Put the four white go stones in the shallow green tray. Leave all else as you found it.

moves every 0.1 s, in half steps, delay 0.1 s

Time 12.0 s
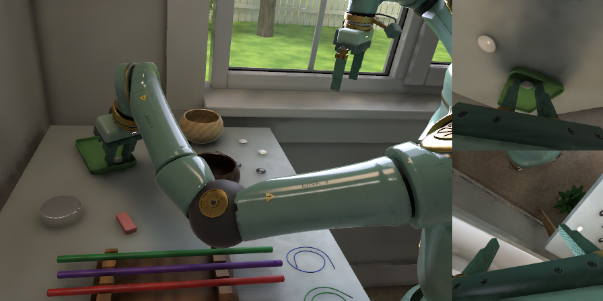C528 R576567474500600500442500418110e634517519 L450605428470590532428500431028e507578355

L517450499492494491500
L540450500483490480500
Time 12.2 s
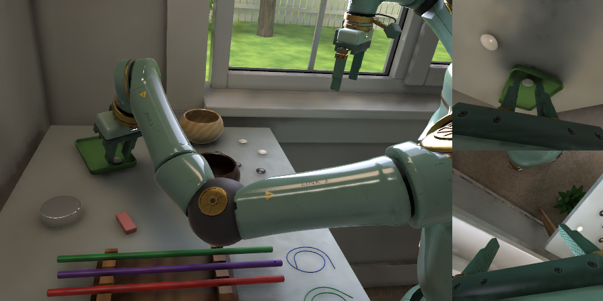C528 R576567474500600500442500418110e634517519 L450601428470590531428500430028e506577355

L557462500479486474500
L563478500477484474500
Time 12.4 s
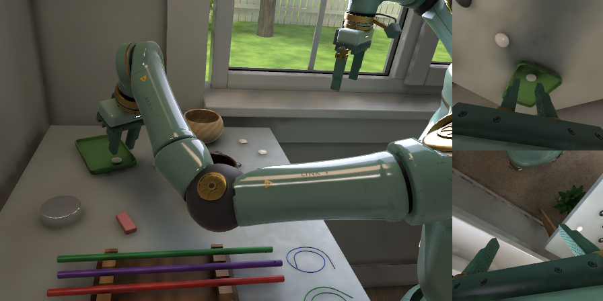C528 R576567474500600500442500418110e634517519 L456595428477595523432501427028e505570360

L567498501475486473505
L567512501475486473500
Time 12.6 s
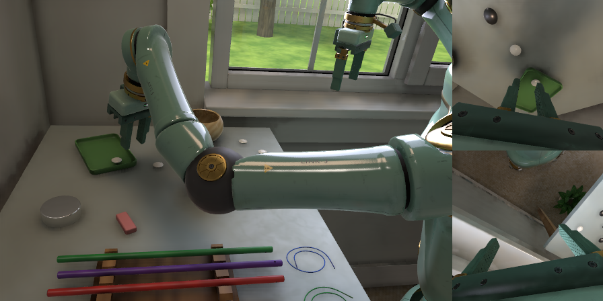C528 R576567474500600500442500418110e634517519 L462594428485598514436501423030e504567363

L557522500480488477500
L539526498487492483500
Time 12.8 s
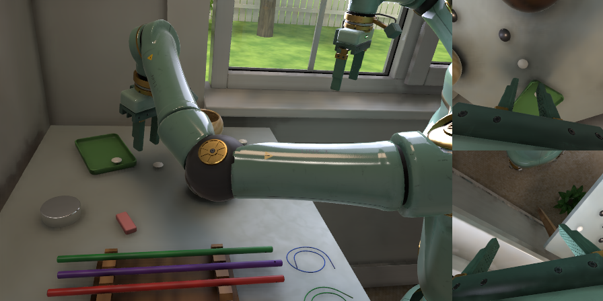C528 R576567474500600500442500418110e634517519 L469596428493600505440500420033e504565365

L520522498493494489500
hold
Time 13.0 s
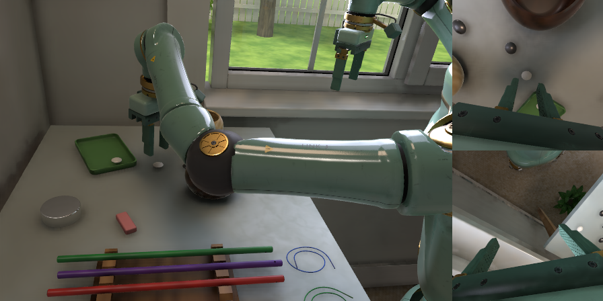C528 R576567474500600500442500418110e634517519 L472599428499600501442500419033e505565366

L503502499
hold
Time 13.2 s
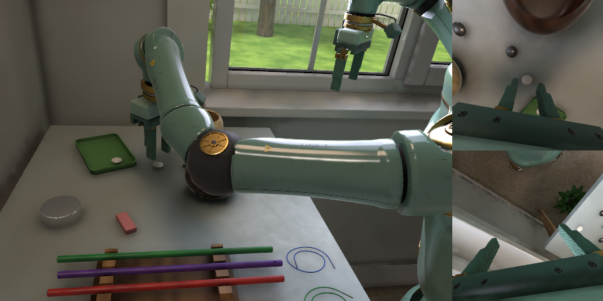C528 R576567474500600500442500418110e634517519 L473600428500600500443500418033e505565366

hold
L499512502
L499522502
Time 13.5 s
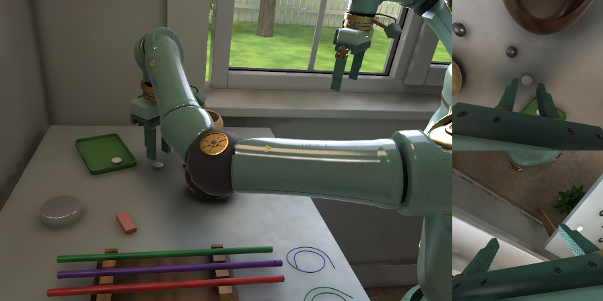C528 R576567474500600500442500418110e634517519 L473600428500600501443500418033e505565366

L500528500
L500526500
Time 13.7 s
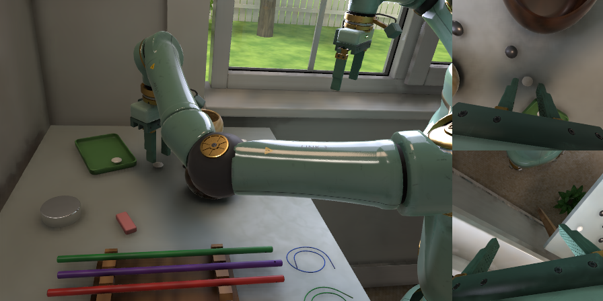C528 R576567475500600500442500418110e634517519 L472603428500600501443500418033e505568366

L502520501
L500510500498500499482
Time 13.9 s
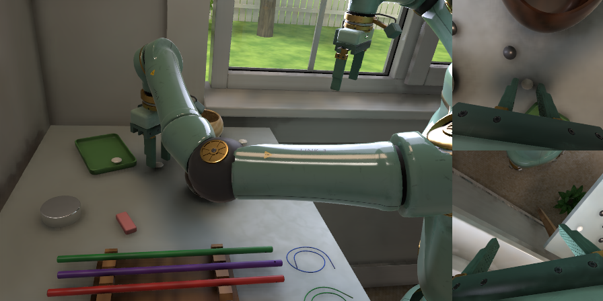C528 R576567474500600500442500418110e634517519 L472606428500600501443500418033e505569366

L501502498
hold
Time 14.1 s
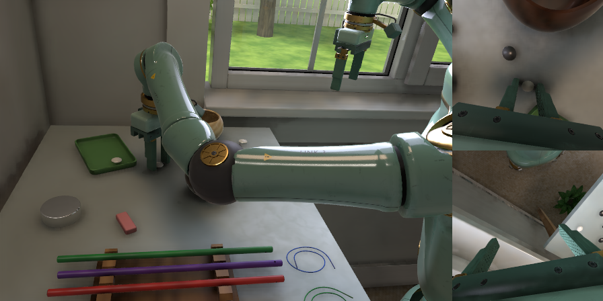C528 R576567474500600500442500418110e634517519 L472607428500600500443500418021e505569366

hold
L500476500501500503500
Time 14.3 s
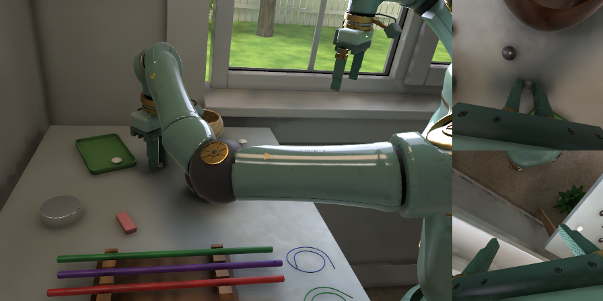C528 R576567474500600500442500418110e634517519 L472606428500600500443500418020e505569366

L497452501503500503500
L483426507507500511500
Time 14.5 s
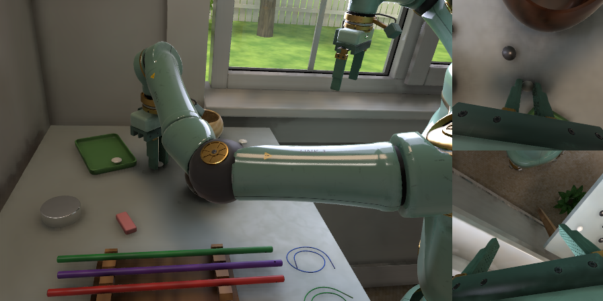C528 R576567474500600500442500418110e634517519 L472605428500600500443500418020e505568366

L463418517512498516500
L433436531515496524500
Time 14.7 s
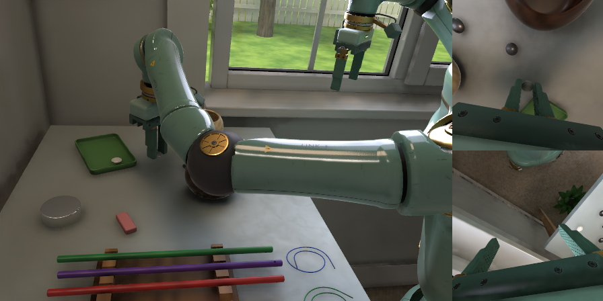C528 R576567474500600500442500418110e634517519 L471598429497600502443500418021e505564366

L411468541518496529500
L399500545519496531500
